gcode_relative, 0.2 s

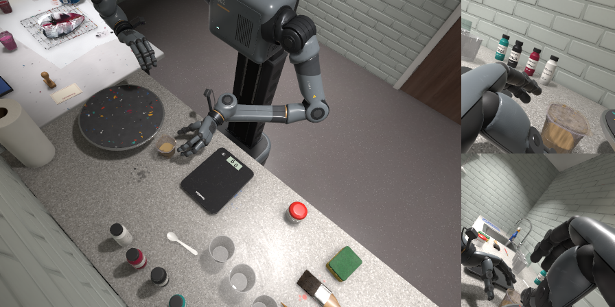R 440 -112 208, 14 69 -71, 15 69 71, 36, tips 16 21 124, 26 73 125, 6 73 124, -15 74 121. L 520 124 61, 77 -48 -42, -61 -75 -26, 87, tips 17 5 124, 28 -98 125, 6 -99 125, -13 -40 66. Camera 878 575 928, -44 -29 -85, -67 74 9

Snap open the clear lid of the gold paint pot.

T2 G91 G1 X1.4 Y1.8 Z1.7 A-1.0 B0.6 C-3.9 S86.9
